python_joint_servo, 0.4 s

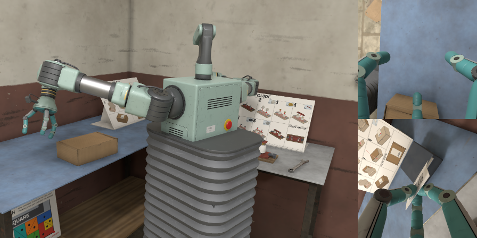R joints 82 75 -80 71 -85 54 -45, 612 -564 178, 72 22 -66, -63 -19 -76, 0, tips 0 -9 145, 6 2 145, -5 2 145. L joints 110 45 -120 80 -131 128 30, 504 435 161, -25 38 -89, 71 70 10, 99, tips 0 58 147, 50 -29 147, -50 -29 147. Torso joints 338. Base. Camera -792 977 590, 67 -70 -25, -71 -70 6
right.servo_j([1.424, 1.310, -1.388, 1.234, -1.482, 0.946, -0.779])
right.gripper.move(0.000)
right.move_thumb(0.000, -0.009, 0.145)
right.move_index(0.006, 0.002, 0.145)
right.move_middle(-0.005, 0.002, 0.145)
left.servo_j([1.919, 0.780, -2.088, 1.389, -2.288, 2.232, 0.520])
left.gripper.move(0.099)
left.move_thumb(0.000, 0.058, 0.147)
left.move_index(0.050, -0.029, 0.147)
left.move_middle(-0.050, -0.029, 0.147)
torso.move(0.338)
base.move(0.000, 0.000, 0.000)

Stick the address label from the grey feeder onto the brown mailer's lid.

right.servo_j([1.476, 1.340, -1.425, 1.564, -1.788, 0.896, -0.410])
right.gripper.move(0.026)
right.move_thumb(0.000, 0.012, 0.132)
right.move_index(-0.022, -0.013, 0.122)
right.move_middle(0.023, -0.013, 0.122)
left.servo_j([1.889, 0.654, -2.056, 1.338, -2.258, 2.266, 0.573])
left.gripper.move(0.100)
